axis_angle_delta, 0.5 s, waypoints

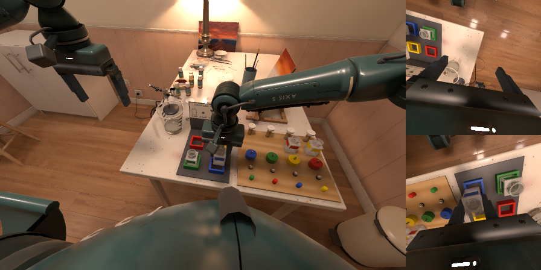R 395 3 90, 0 -1 -100, 1 100 -1, 37. L 390 314 270, 0 0 -100, 0 100 0, 110. Base. Camera 107 13 492, 66 11 -74, 16 -99 0

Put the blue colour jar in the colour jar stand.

right position: -0.2 0.4 -1.6; rotation: 0.99 -0.11 0.06 0.3; gripper: 3.3
left position: 0.0 0.0 0.0
base: 0.0 0.0 0.0
